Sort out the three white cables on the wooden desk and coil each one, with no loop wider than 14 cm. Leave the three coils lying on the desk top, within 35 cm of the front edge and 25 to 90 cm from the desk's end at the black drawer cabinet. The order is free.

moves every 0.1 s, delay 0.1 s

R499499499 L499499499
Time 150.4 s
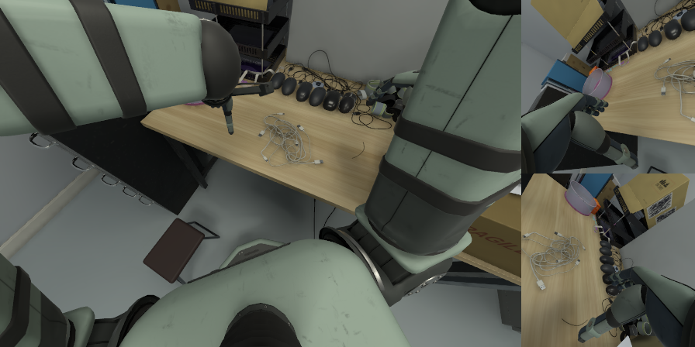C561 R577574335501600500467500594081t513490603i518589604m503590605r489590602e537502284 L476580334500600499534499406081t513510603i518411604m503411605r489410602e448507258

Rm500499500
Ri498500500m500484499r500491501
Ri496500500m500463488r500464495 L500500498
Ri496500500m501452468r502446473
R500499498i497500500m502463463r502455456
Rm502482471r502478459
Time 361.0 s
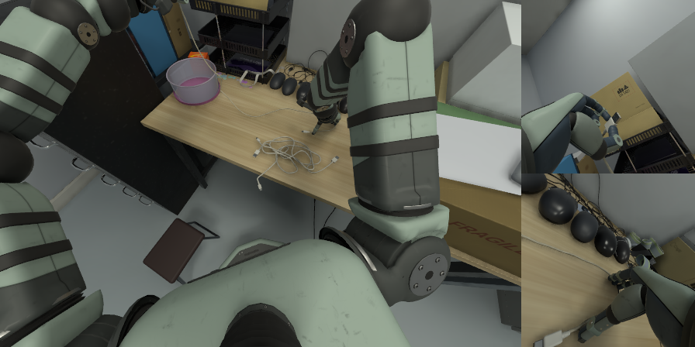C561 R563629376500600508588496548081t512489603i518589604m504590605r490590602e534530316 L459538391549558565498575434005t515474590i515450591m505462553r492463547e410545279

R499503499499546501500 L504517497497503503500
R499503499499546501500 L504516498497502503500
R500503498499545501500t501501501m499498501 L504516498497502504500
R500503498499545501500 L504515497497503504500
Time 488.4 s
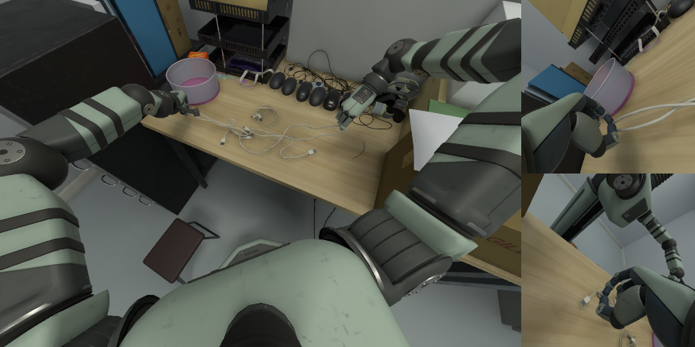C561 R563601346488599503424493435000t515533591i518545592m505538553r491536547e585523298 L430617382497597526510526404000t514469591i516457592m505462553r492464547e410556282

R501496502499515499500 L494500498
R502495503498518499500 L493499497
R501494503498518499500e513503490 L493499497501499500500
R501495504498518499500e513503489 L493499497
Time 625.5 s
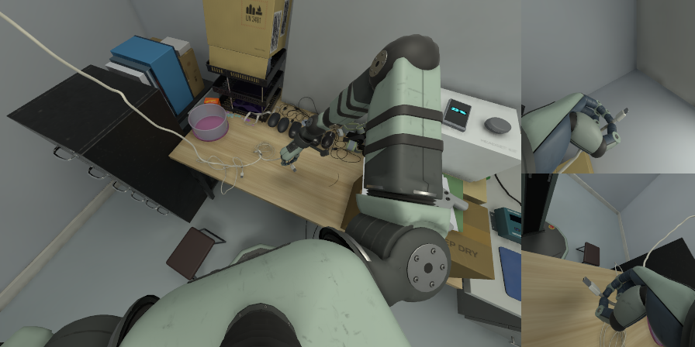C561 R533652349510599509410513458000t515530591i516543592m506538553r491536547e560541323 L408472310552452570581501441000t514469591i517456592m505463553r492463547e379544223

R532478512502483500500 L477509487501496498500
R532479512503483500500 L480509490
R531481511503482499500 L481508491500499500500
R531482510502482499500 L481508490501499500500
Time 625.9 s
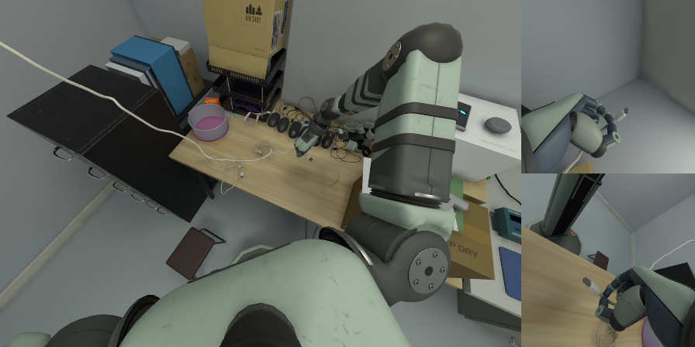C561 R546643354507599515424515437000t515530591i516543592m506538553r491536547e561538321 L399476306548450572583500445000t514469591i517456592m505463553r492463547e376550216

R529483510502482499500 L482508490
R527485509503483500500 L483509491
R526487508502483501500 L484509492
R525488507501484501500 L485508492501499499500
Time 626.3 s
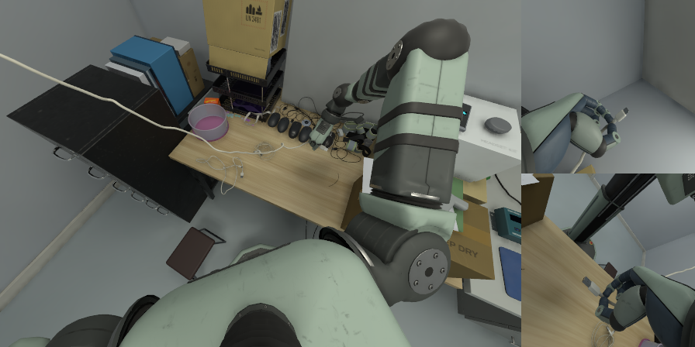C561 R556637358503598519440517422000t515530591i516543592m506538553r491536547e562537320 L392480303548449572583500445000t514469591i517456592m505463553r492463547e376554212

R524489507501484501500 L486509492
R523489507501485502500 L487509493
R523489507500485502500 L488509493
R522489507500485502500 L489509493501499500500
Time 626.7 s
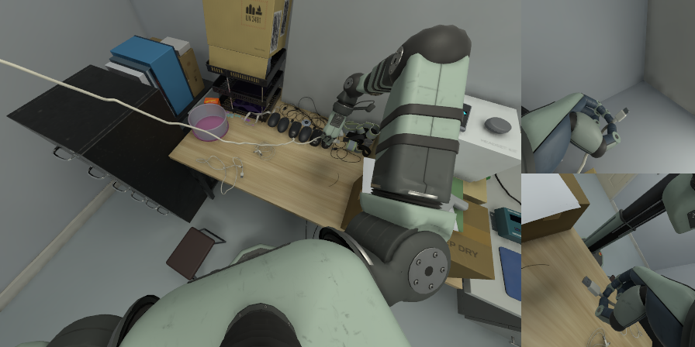C561 R567631361495598520463517409000t515530591i516543592m506538553r491536547e565540321 L385484300547449572584500446000t514469591i517456592m505463553r492463547e376560206

R521491507501484502500 L491509494
R520492507501484502500 L492510495
R520492506501485502500 L493510496
R519493506501485502500 L495509496
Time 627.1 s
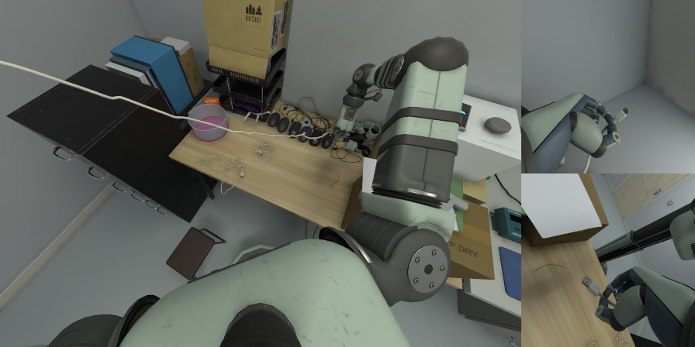C561 R576627365487597519484517403000t515530591i516543592m506538553r491536547e569544322 L381489298546448572584500446000t514469591i517456592m505463553r492463547e376563202

R518494505501485502500 L497509497501499500500
R517495505501485501500e510518503 L499509498
R511497503500491501500 L499506498
R505499500500497500500
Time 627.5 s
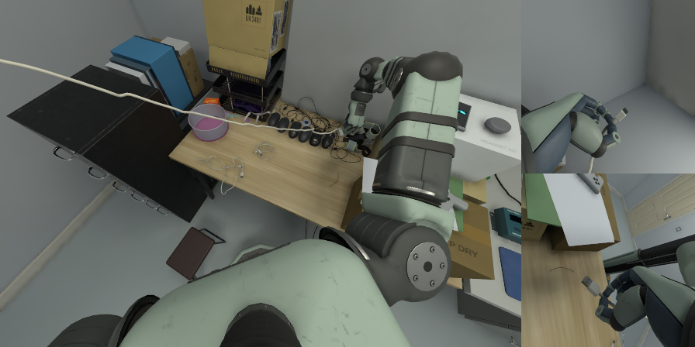C561 R582626367482597517503517402000t515530591i516543592m506538553r491536547e572548322 L379492298545447572585501447000t514469591i517456592m505463553r492463547e377565200

R501500499
hold
hold
hold
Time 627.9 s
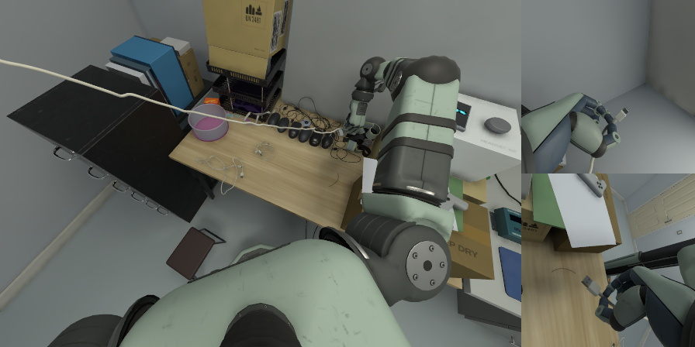C561 R582626367482597516503517402000t515530591i516543592m506538553r491536547e573550322 L379493298545447572585501447000t514469591i517456592m505463553r492463547e377566199

hold
hold
hold
hold
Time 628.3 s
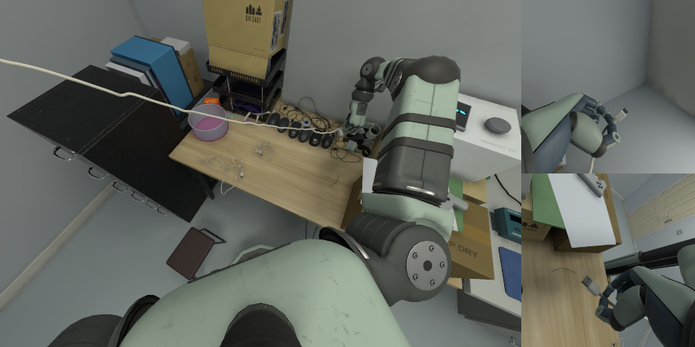C561 R582626367482597516503517402000t515530591i516543592m506538553r491536547e573550322 L379492298545447572585501447000t514469591i517456592m505463553r492463547e377566199

L498498497500499499500
L495496496
L493494496500499500500
L493494496500498501500
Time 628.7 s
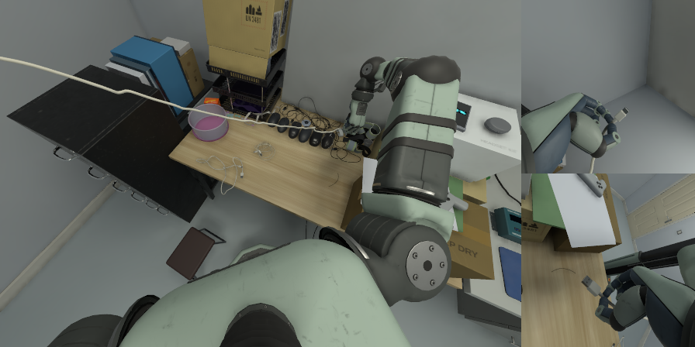C561 R582626367482597516503517402000t515530591i516543592m506538553r491536547e573550322 L377491297544447572585500448000t514469591i517456592m505463553r492463547e377565199

L493495496500498500500
L495495496
L497497497500499500500
hold
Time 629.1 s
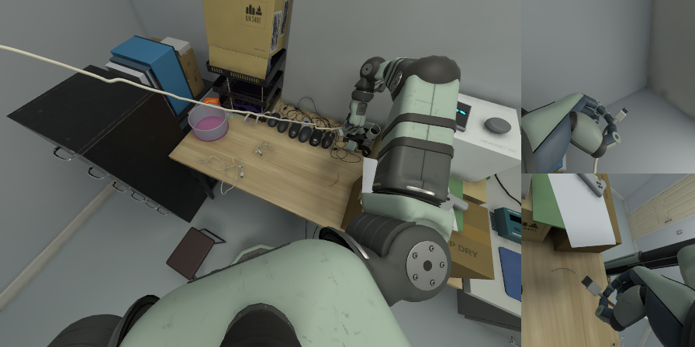C561 R582626367482597516503517402000t515530591i516543592m506538553r491536547e573550322 L375490296543447573586500450000t514469591i517456592m505463553r492463547e377565200

hold
hold
hold
L501499499
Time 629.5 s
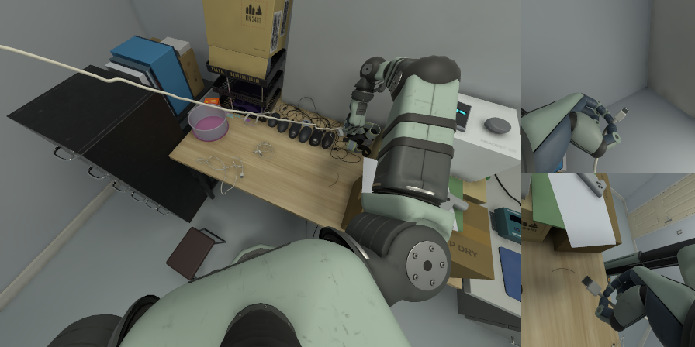C561 R582626367482597516503517402000t515530591i516543592m506538553r491536547e573550322 L375490296542447574587500450000t514469591i517456592m505463553r492463547e377565200

L502499499
hold
hold
hold
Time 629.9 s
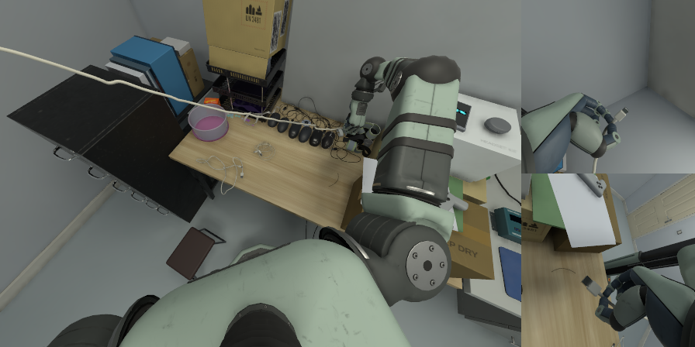C561 R582626367482597516503517402000t515530591i516543592m506538553r491536547e573550322 L375490296542447574587500450000t514469591i517456592m505463553r492463547e377565200

hold
hold
hold
L498498498
L496497497
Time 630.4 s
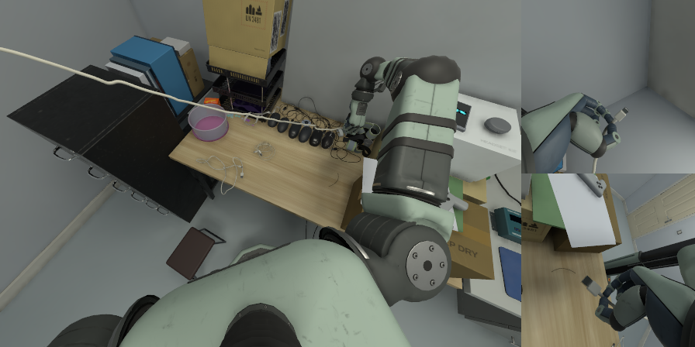C561 R582626367482597516503517402000t515530591i516543592m506538553r491536547e573550322 L375490296542447574587500450000t514469591i517456592m505463553r492463547e376565200

L495496496500499500500
L495495496
L496495496
L496496496
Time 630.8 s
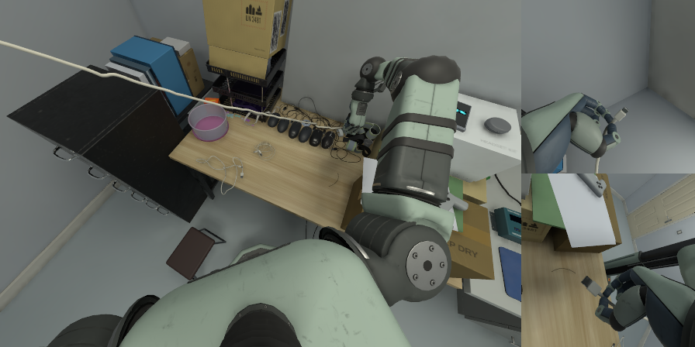C561 R582626367482597516503517402000t515530591i516543592m506538553r491536547e573550322 L373488296542447574587500451000t514469591i517456592m505463553r492463547e376564200

L497497497500499500500
hold
hold
hold
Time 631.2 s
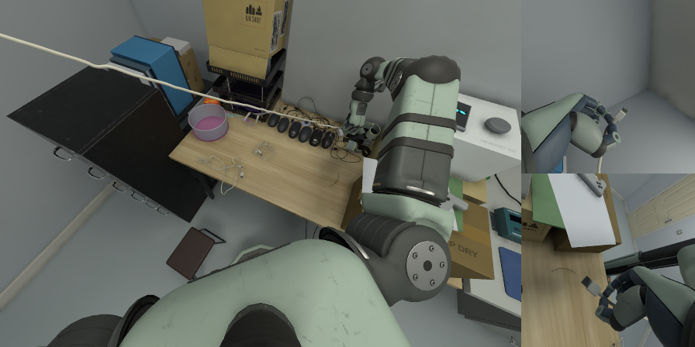C561 R582626367482597516503517402000t515530591i516543592m506538553r491536547e573550322 L372487295541447574587500452000t514469591i517456593m505463553r492463547e376564201

hold
hold
hold
hold
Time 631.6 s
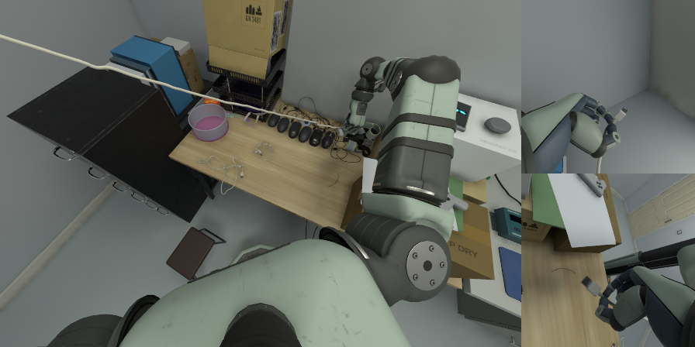C561 R582626367482597516503517402000t515530591i516543592m506538553r491536547e573550322 L372487295541447574588500452000t514469591i517456593m505463553r492463547e376564201

hold
R500500498 L501500498
R500503498e500505500 L501503498e500504501
R500508499e500510500 L500508499e500508501
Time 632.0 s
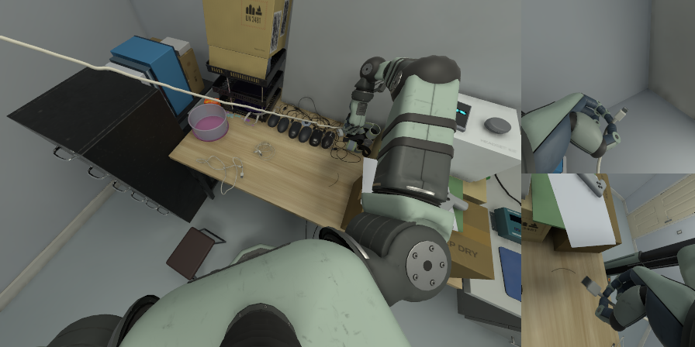C561 R582626367482597516503517402000t515530591i516543592m506538553r491536547e573550322 L372488295541447574588500452000t514469591i517456593m505463553r492463547e376565200

R501513499e501515500 L500512499e500513502
R501516499e501518500 L501516499e500517502
R501521499e500522500 L501521499e500521501
R500525499e500525501 L501524498e500524499
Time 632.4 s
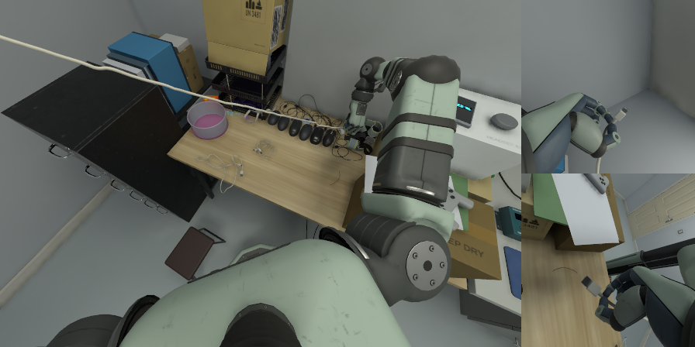C561 R582626367482597516503517402000t515530591i516543592m506538553r491536547e573551322 L372488295541447574588500452000t514469591i517456593m505463553r492463547e376565200

R500527498e500527502 L500526498e500525498
R501525498e500526501 L500525498e500524498
R501522499e501524501 L501522498e500522500
R500520499e501522500 L501520498e500520501
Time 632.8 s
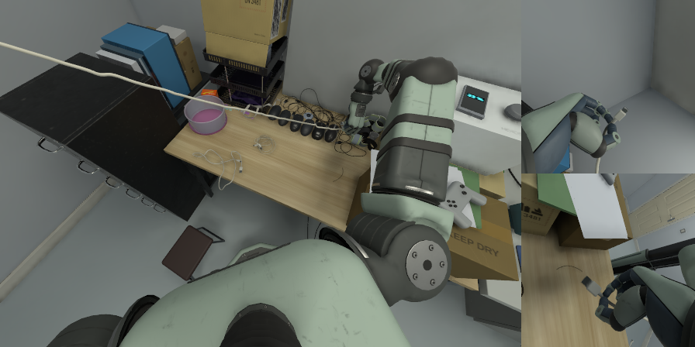C561 R582627367482597516503517402000t515530591i516543592m506538553r491536547e572552323 L372489295541447575588500452000t514469591i517456593m505463553r492463547e377566199

R500521498e500522500 L501520499e500521501
R501522498e500523500 L501521499e500521501
R501520499e501523500 L500520499e500521501
R500519499e501522500 L500519498e500520501
